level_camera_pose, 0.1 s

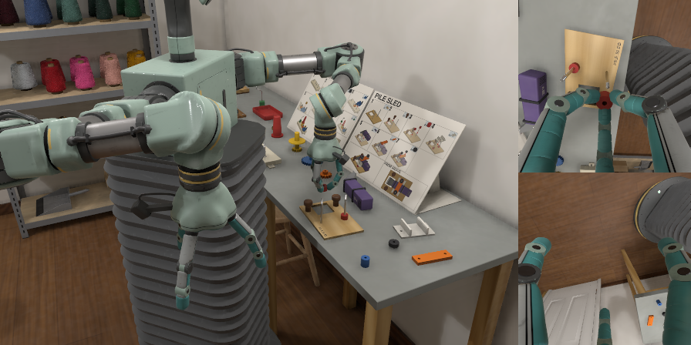R -93 442 574, 0 100 0, 37 0 93, 142, tips 0 -82 147, 71 41 147, -71 41 147. L 165 600 1136, 0 100 0, -55 0 -84, 15, tips 0 16 146, 14 -7 146, -13 -7 146. Base. Camera 732, -1 44 90, 100 3 0
R477611394500600500537500593142t500500500i500500500m500500500 L541650534500600500445500416015t500500500i500500500m500500500 B500500500

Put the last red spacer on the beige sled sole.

R477610394 L541653532500600499441499419000t501486493i478513485m520509488
